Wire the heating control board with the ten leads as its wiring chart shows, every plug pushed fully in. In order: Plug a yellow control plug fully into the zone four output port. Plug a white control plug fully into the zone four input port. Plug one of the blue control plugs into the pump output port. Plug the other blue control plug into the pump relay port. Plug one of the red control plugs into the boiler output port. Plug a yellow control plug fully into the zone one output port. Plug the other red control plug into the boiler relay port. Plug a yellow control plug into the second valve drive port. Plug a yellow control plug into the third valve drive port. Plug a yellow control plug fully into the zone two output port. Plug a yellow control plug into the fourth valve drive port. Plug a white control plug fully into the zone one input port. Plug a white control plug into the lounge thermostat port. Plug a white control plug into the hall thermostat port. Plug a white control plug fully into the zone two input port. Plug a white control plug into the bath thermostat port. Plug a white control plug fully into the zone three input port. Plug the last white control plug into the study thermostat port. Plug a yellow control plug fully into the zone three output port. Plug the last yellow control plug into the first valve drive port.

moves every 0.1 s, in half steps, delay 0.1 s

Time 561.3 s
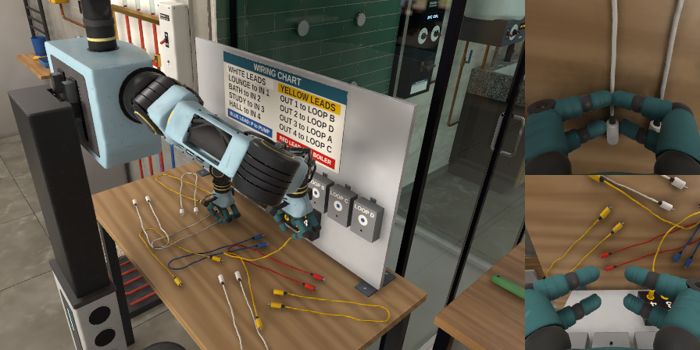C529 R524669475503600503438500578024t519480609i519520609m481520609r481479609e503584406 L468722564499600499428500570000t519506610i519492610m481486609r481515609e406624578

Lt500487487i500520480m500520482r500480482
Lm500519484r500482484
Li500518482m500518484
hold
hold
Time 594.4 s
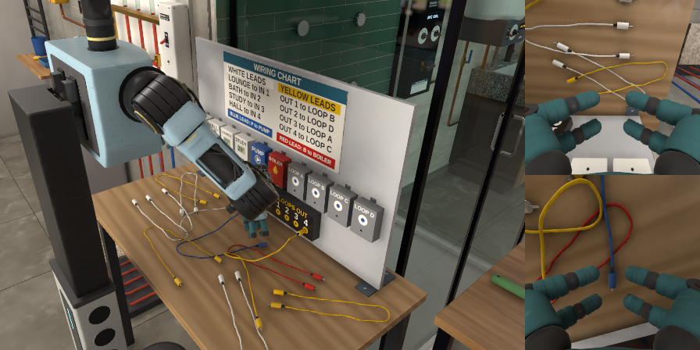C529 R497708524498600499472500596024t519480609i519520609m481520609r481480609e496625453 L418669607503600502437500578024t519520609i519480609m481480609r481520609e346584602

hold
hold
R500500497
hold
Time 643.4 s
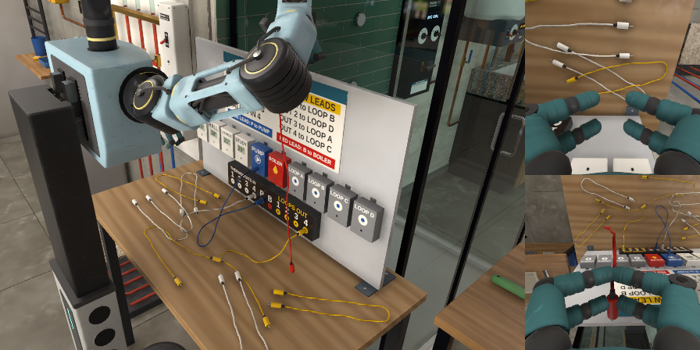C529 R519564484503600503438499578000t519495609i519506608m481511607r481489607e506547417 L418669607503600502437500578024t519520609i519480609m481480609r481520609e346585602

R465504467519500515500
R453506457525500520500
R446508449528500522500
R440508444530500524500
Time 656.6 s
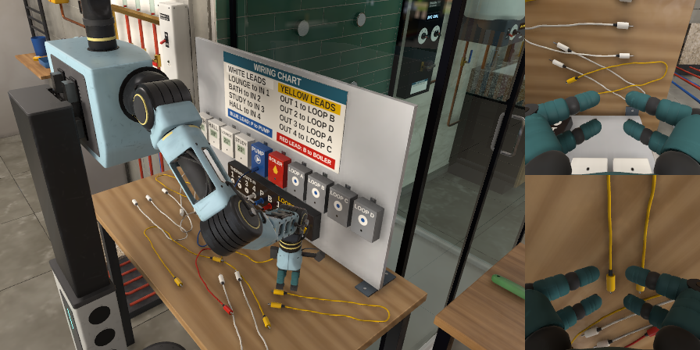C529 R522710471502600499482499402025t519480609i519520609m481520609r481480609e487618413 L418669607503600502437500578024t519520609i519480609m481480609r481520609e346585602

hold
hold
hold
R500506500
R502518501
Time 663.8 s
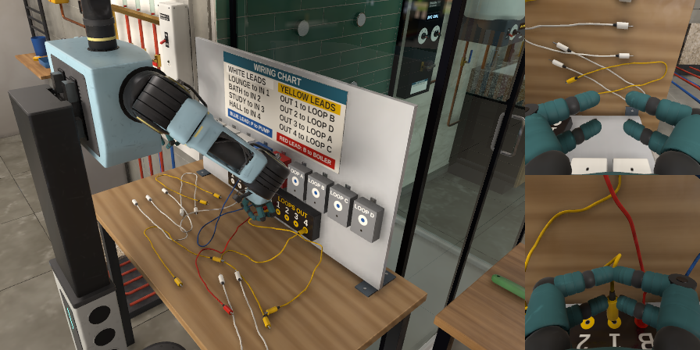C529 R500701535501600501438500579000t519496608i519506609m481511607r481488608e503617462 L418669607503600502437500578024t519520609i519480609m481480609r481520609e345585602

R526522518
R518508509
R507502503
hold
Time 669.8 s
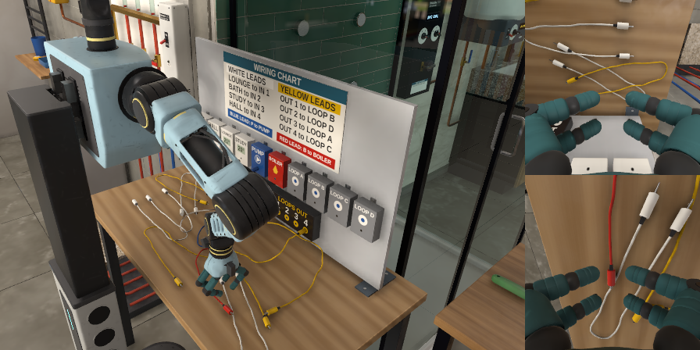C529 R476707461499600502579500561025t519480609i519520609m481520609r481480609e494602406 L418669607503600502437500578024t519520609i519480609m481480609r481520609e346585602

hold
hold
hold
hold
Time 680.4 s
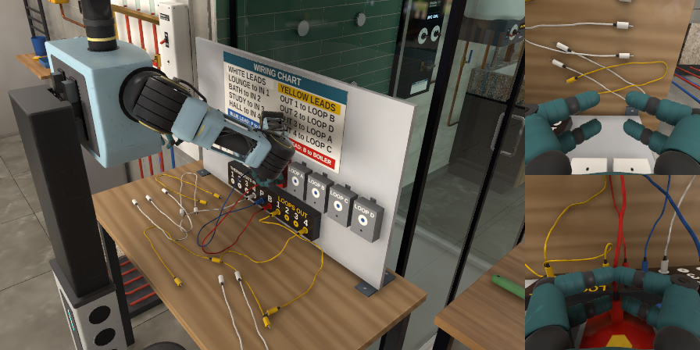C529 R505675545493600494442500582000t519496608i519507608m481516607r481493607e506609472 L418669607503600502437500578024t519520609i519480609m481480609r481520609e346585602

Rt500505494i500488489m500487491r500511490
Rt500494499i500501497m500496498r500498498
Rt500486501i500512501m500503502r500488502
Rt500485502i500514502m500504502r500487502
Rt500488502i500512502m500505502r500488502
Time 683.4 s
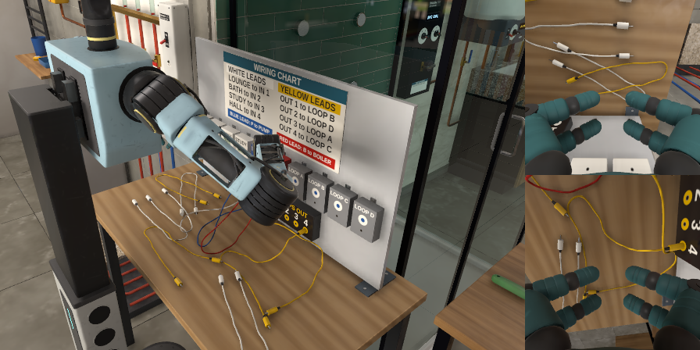C529 R506674501501600499591500541025t519480609i519520609m481520609r481480609e504609425 L418669607503600502437500578024t519520609i519480609m481480609r481520609e346584602

R520508408500592500500
R519506405500592500500
R521506404501592498500
R521506404501592498500
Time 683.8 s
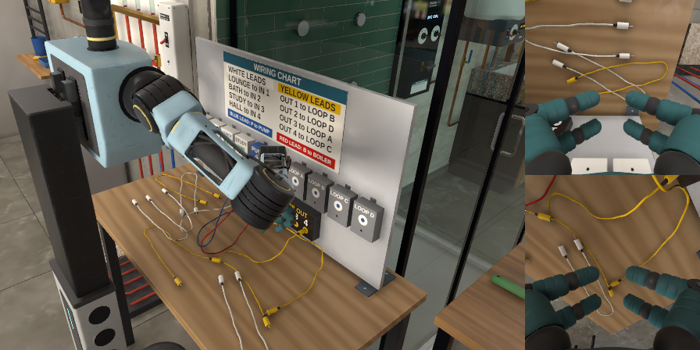C529 R509675486500600499600500491025t519480609i519520609m481520609r481480609e501601413 L418669607503600502437500578024t519520609i519480609m481480609r481520609e346585602

R522506402501592498500
R521510404503592500500
R521526404503592500500
R518550410501588498500
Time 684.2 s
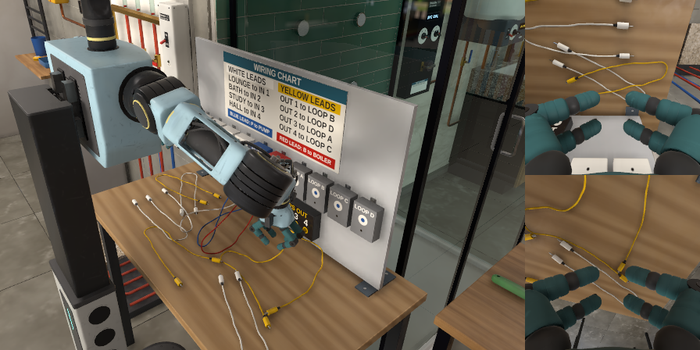C529 R513677471501600500582500443025t519480609i519520609m481520609r481480609e499587404 L418669607503600502437500578024t519520609i519480609m481480609r481520609e346585602

R515592430500566500500
R509626453500542500500
R503642477
R498636490
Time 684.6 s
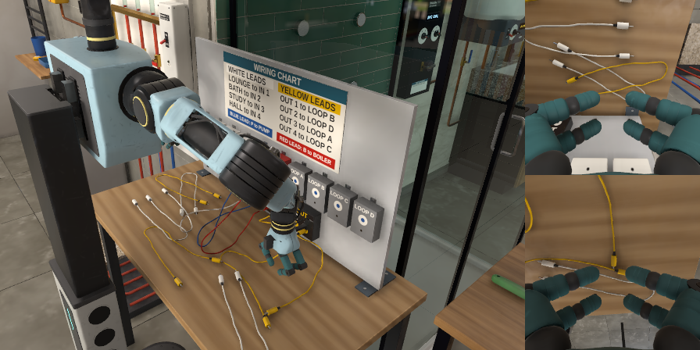C529 R516689459501600501553500415025t519480609i519520609m481520609r481480609e498586402 L418669607503600502437500578024t519520609i519480609m481480609r481520609e346585602

R495608496e484584526
R494576501e490556522
R496542502
hold
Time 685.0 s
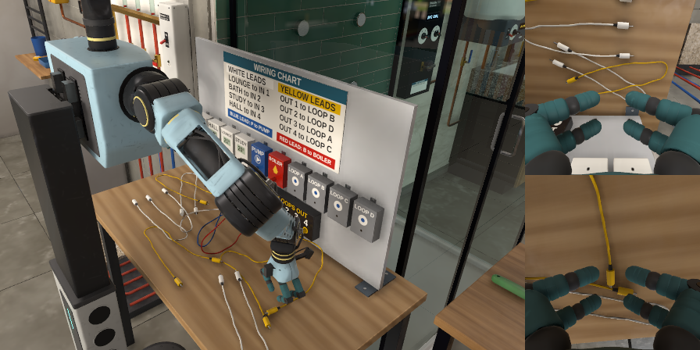C529 R516708458500600501550501414025t519480609i519520609m481520609r481480609e495600406 L418669607503600502437500578024t519520609i519480609m481480609r481520609e346585602

hold
R498500499
hold
hold
hold
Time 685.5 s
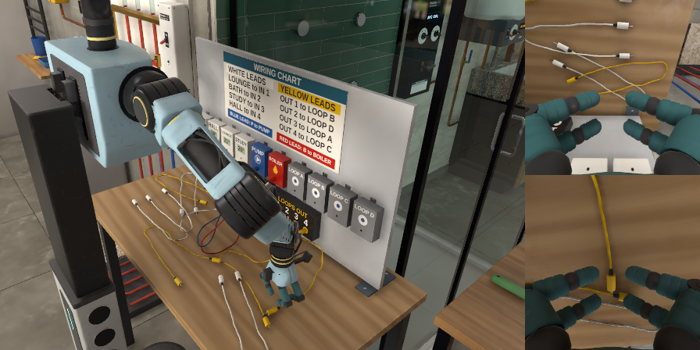C529 R516710458501600501551500414025t519480609i519520609m481520609r481480609e495602407 L418669607503600502437500578024t519520609i519480609m481480609r481520609e346585602

hold
R497498500
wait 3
R499508502
R499518502
R499536504501500498500
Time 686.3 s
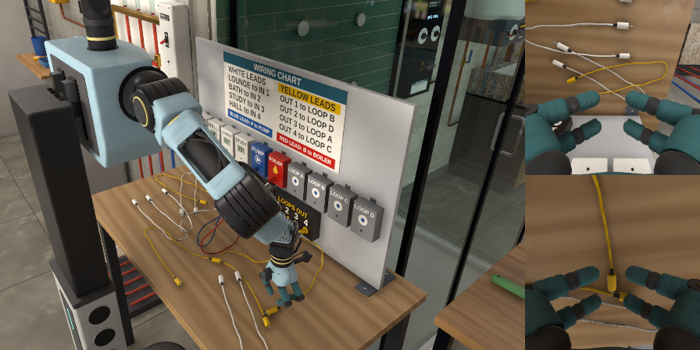C529 R515710458501600501551500414025t519480609i519520609m481520609r481480609e495602407 L418669607503600502437500578024t519520609i519480609m481480609r481520609e346585602

R501550506
R500556503
R502550501
R500538500500500497500
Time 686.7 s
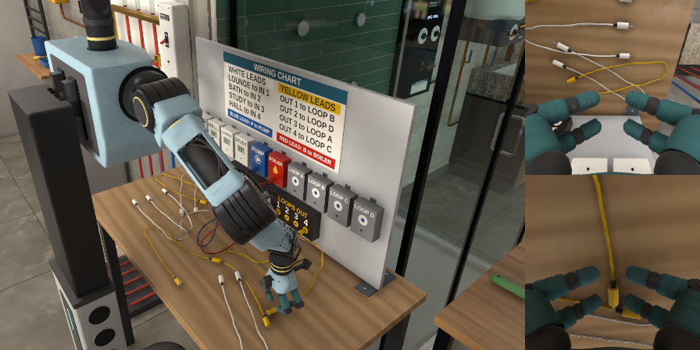C529 R516718459501600501551500414025t519480609i519520609m481520609r481480609e494607409 L418669607503600502437500578024t519520609i519480609m481480609r481520609e346585602

R498526499
hold
hold
Rm500501501
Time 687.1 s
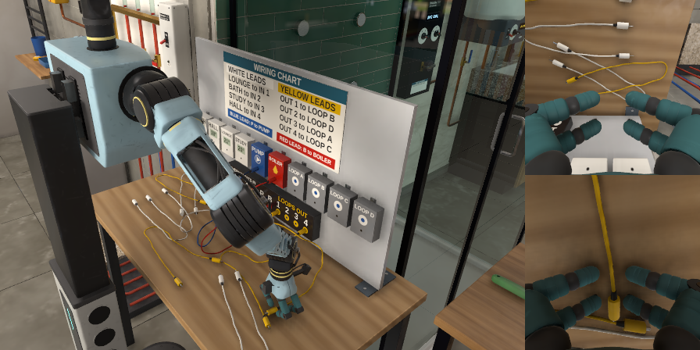C529 R516722459502600501551500414025t519480609i519520609m481519608r481480608e492611412 L418669607503600502437500578024t519520609i519480609m481480609r481520609e346584602

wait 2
Rt500505500i500495500m500496501r500504501
hold
Rt500505500m500496501r500504501
Rt500505500i500495500m500496501r500504501
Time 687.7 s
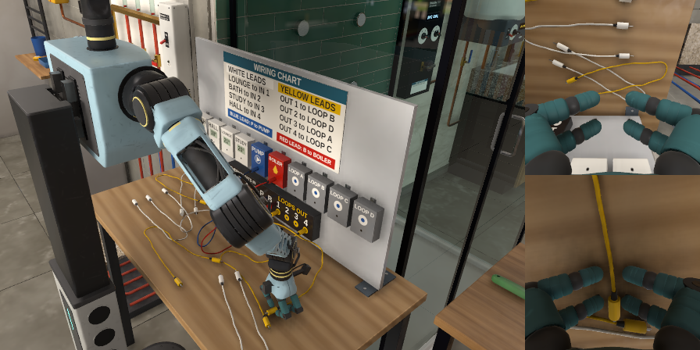C529 R516722459502600501551499414017t519484609i519517609m481516608r481483608e492611412 L418669607503600502437500578024t519520609i519480609m481480609r481520609e346585602

Rt500505500i500495500m500496501r500504501
Rt500505500m500496501r500504501
Rt500505500i500495500m500501501r500499501
Rt500505500i500495500
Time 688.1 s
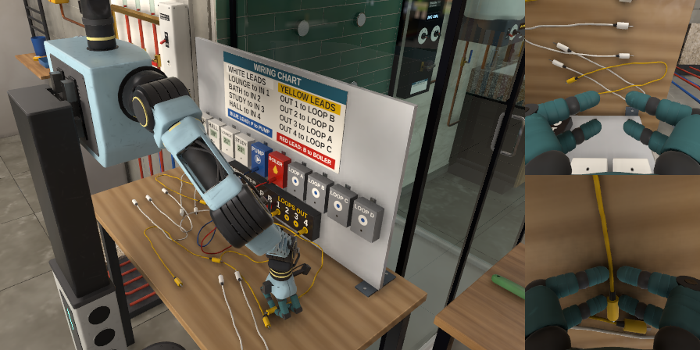C529 R516722459502600501551499414006t519490609i519512609m481513608r481487608e492611412 L418669607503600502437500578024t519520609i519480609m481480609r481520609e346585602

Rt500505501
Rt500505500i500495500
Rt500505500i500495500
Rt500501500
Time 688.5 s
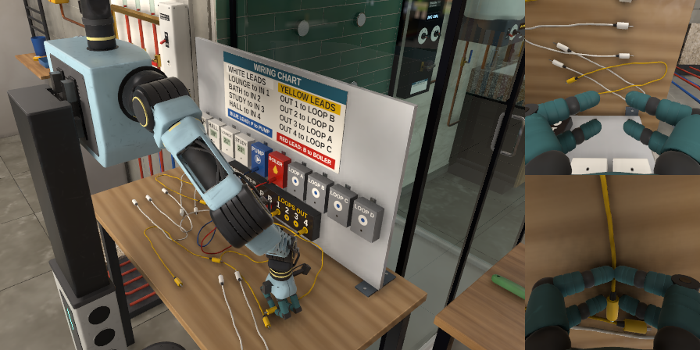C529 R516722460502600501551499414000t519495609i519509609m481514608r481486608e492611412 L418669607503600502437500578024t519520609i519480609m481480609r481520609e346585602

Rt500505496i500492494m500493496r500507496
Rt500510491i500485487m500485489r500515489
Rt500514487i500480480m500480483r500520483
Rt500513488m500482485r500518485
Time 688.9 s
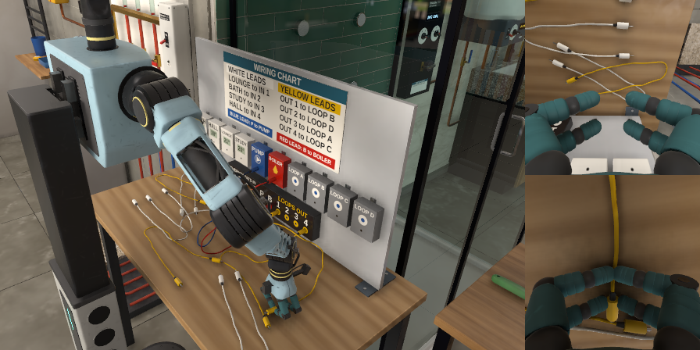C529 R516722459503600501551499414000t519496609i519507608m481512607r481488607e492611412 L418669607503600502437500578024t519520609i519480609m481480609r481520609e346585602

Ri500481482
hold
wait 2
R495492496500494500500
R493476492499488502500
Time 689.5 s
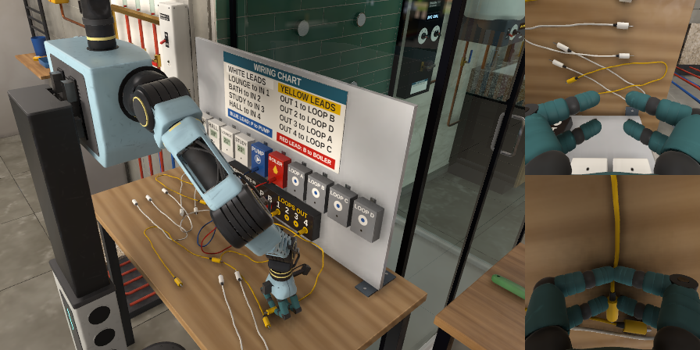C529 R516722459502600501551499414000t519496608i519507608m481511607r481489607e492611412 L418669607503600502437500578024t519520609i519480609m481480609r481520609e346585602

R490448487498478503500
R488418483498468506500
R483390479498454506500
R482370478498444506500
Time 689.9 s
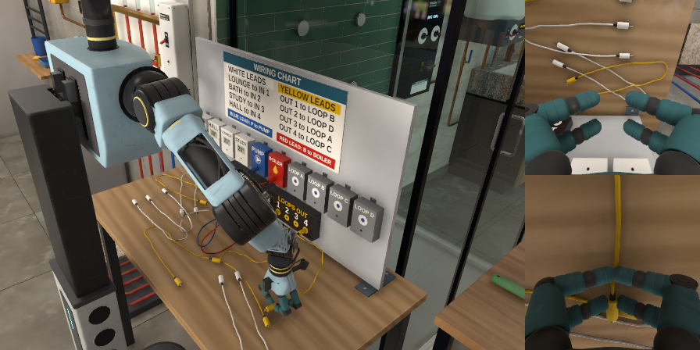C529 R515716458501600500559499419000t519496608i519507608m481511607r481489607e494606408 L418669607503600502437500578024t519520609i519480609m481480609r481520609e346585602

R485358483499434504500
R493354489503430502500
R504354501509424502500
R512358507514422498500
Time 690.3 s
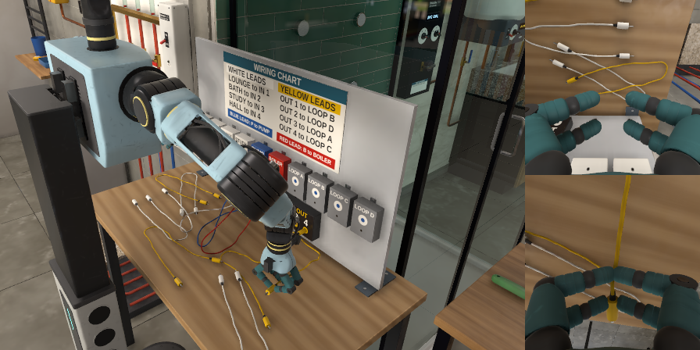C529 R513695455500600500582500443000t519496608i519507608m481511607r481489607e498587402 L418669607503600502437500578024t519520609i519480609m481480609r481520609e346585602

R516358512517420498500
R516358512520418498500
R512358507521418499500e464362500
R507358501523416500500e447370499
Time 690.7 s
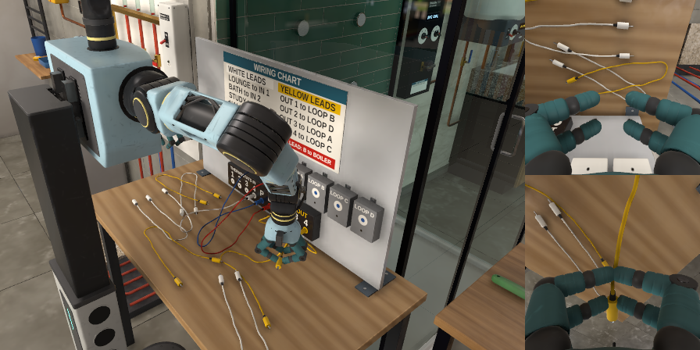C529 R515672457500600508598502482000t519496608i519507608m481511607r481489607e498564400 L418669607503600502437500578024t519520609i519480609m481480609r481520609e346585602

R501358493522418502500e429388492
R496358486522418505500
R485358480521418509500
R480362477522420510500
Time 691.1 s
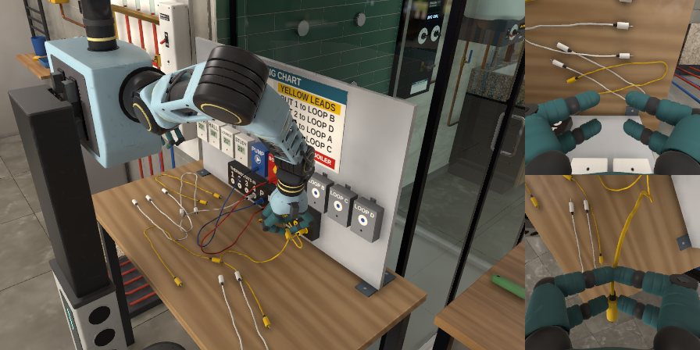C529 R516650456494598517596501527000t519496608i519507608m481511607r481489607e488544399 L418669607503600502437500578024t519520609i519480609m481480609r481520609e346585602

R478372477520426511500
R479388478518434509500
R484414482514448508500
R489440488509464507500
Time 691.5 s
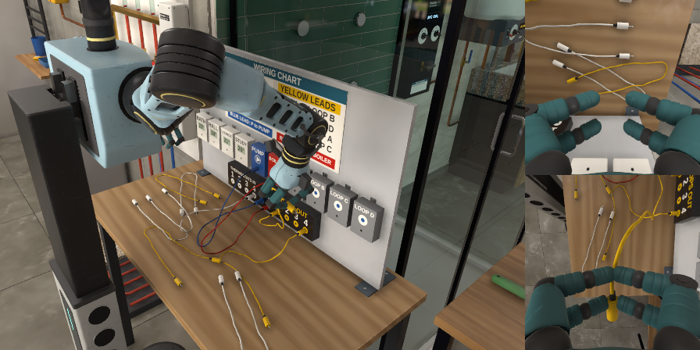C529 R513629453482596522577500564000t519496608i519507608m481511607r481489607e474539395 L418669607503600502437500578024t519520609i519480609m481480609r481520609e346585602

R493466492
R495484496502490504500
hold
hold
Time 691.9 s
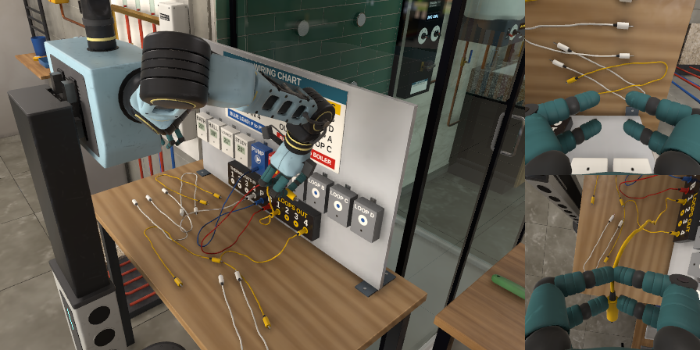C529 R511622452475594522566500575000t519496608i519507608m481511607r481489607e471539394 L418669607503600502437500578024t519520609i519480609m481480609r481520609e346585602

hold
hold
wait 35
R498510496500498497500
R495526493500494497500
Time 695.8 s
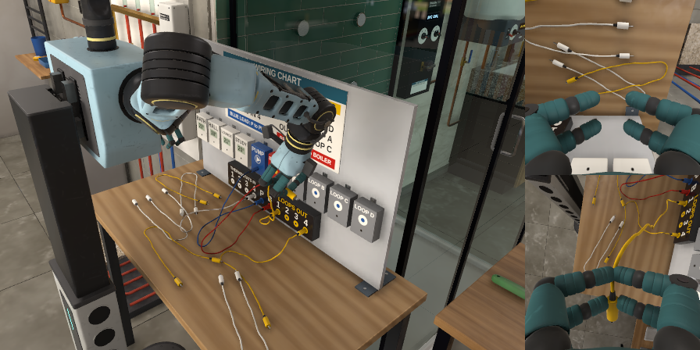C529 R511621452475594522566500575000t519496608i519507608m481511607r481489607e472540394 L418669607503600502437500578024t519520609i519480609m481480609r481520609e346585602

R493556489497486495500
R490584484496480492500
R486614479493474489500
R482634475493470487500
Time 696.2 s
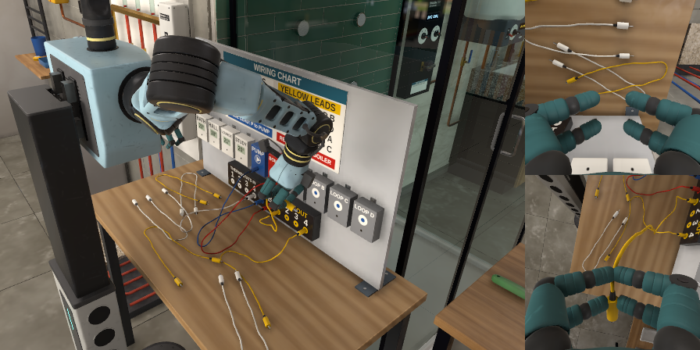C529 R511631450476595519560499580000t519496608i519507608m481511607r481489607e474541394 L418669607503600502437500578024t519520609i519480609m481480609r481520609e346585602

R474644469491468485500
R466648463491466485500
R458644456494466485500
R450642450494468485500
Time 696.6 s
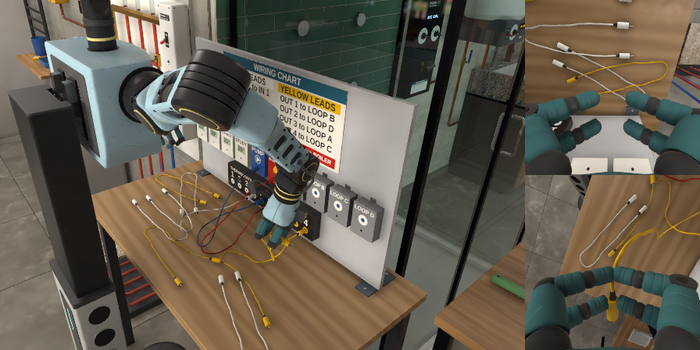C529 R507654445480597511545500589000t519496608i519507608m481511607r481489607e483546395 L418669607503600502437500578024t519520609i519480609m481480609r481520609e346585602

R444638445494468485500
R444630448495468483500
R471600482495464478500
R505562522494460472500
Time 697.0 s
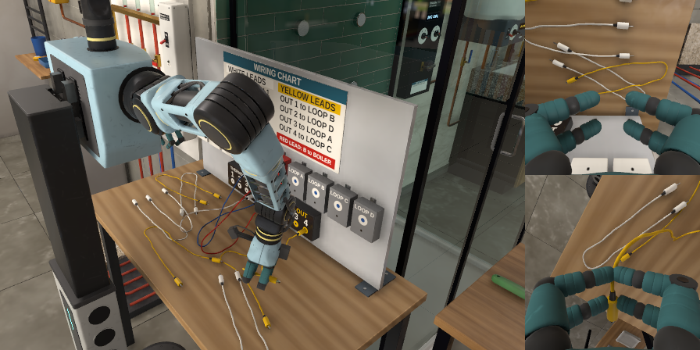C529 R500676437486599505529499596000t519496608i519507608m481511607r481489607e491555397 L418669607503600502437500578024t519520609i519480609m481480609r481520609e346585602

R545510569494462469500
R570472602494466472500
R577456628497462478500
R573460643500454484500
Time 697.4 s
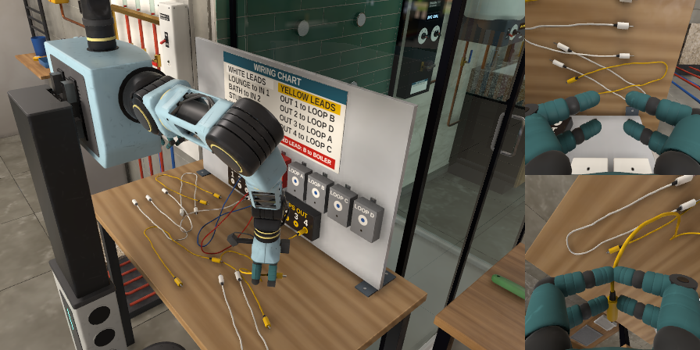C529 R506679447500600501508499600000t519496608i519507608m481511607r481489607e495565398 L418669607503600502437500578024t519520609i519480609m481480609r481520609e346585602

R561472654499444492500
R552480659500436497500
R547486663500432500500
R543488665500430500500e546620603
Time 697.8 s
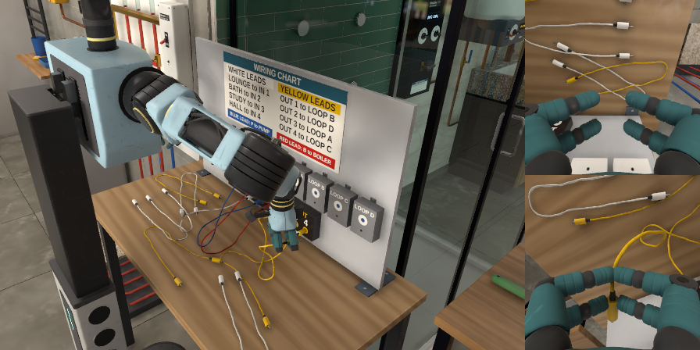C529 R517674471504600501478500597000t519496608i519507608m481511607r481489607e500581403 L418669607503600502437500578024t519520609i519480609m481480609r481520609e346585602

R541490666500430500500
R541492661500432500500
R543500629500450500500
R543508591500470500500
